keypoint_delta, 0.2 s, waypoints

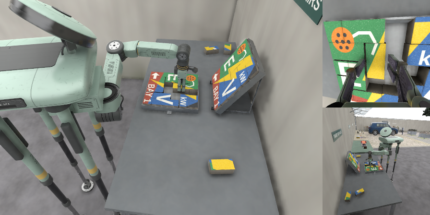R 112 798 999, 3 99 16, -13 16 -98, 60. Base. Camera 858, -1 71 71, 100 2 0

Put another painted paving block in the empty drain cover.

R501500501499499505497501496 B500500500
